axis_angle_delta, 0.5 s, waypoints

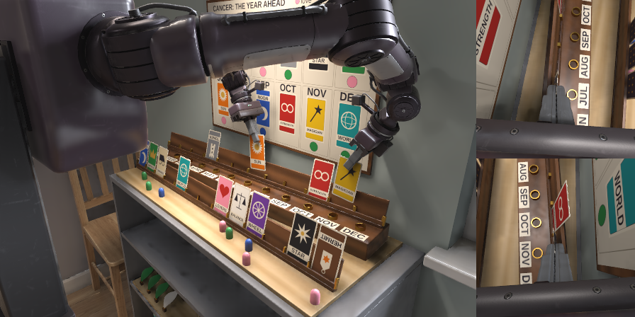R 601 -287 1086, 2 53 -85, 100 0 2, 0. L 612 47 1085, -6 -53 -85, -100 1 7, 0. Base. Camera -193 -675 1428, 66 66 -36, 70 -71 -2

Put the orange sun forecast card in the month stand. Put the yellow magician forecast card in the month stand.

right position: -0.2 0.1 -1.5; rotation: -0.97 0.24 0.01 1.9
left position: -0.2 -0.1 -1.5; rotation: 0.98 0.18 -0.01 1.5
base: 0.0 0.0 0.0
